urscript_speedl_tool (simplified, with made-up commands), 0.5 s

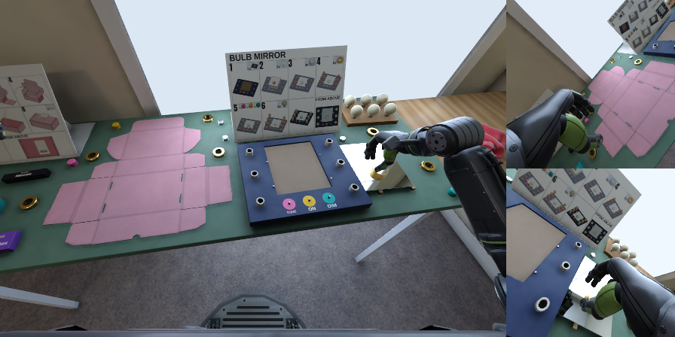R 355 478 403, -1 100 0, -11 0 99, 31, tips 15 24 124, 23 70 125, 6 70 125, -10 40 65, -21 39 59. L -481 268 265, 1 100 1, -19 1 -98, 45, tips 15 -17 124, 21 -77 125, 4 -77 125, -12 -78 122, -27 -80 109. Base. Head 0 52. Camera 578, 0 78 62, 100 0 0

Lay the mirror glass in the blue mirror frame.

right: speedl(in_tool([-0.106, 0.032, 0.045, 0.00, -0.02, 0.02]), a=5)
right: rq_move(96)
right: set_thumb([0.000, -0.007, 0.000])
right: set_index([0.000, 0.007, 0.000])
right: set_middle([0.000, 0.009, 0.000])
right: set_ring([0.000, 0.000, 0.002])
right: set_little([0.000, 0.000, 0.000])
left: speedl(in_tool([0.000, 0.000, 0.000, 0.00, 0.00, 0.00]), a=5)
left: rq_move(134)
left: set_thumb([0.000, 0.000, 0.000])
left: set_index([0.000, 0.000, 0.000])
left: set_middle([0.000, 0.000, 0.000])
left: set_ring([0.000, 0.000, 0.000])
left: set_little([0.000, 0.000, 0.000])
set_base([0.000, 0.000, 0.000])
set_head([0.00, 0.00])
